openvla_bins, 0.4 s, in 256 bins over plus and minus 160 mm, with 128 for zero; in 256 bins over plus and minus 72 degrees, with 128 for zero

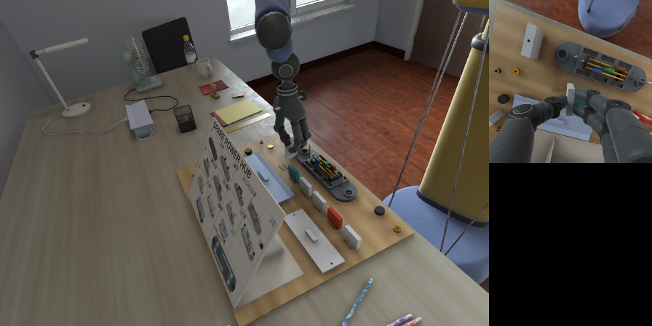R 155 -62 937, 16 77 62, 62 41 -67, 7, tips 0 -15 176, 15 14 178, -15 13 178. Camera 707, -13 -75 -65

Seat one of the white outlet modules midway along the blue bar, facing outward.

149 136 117 138 176 171 0 128 128 128 128 128 128 128 128 128
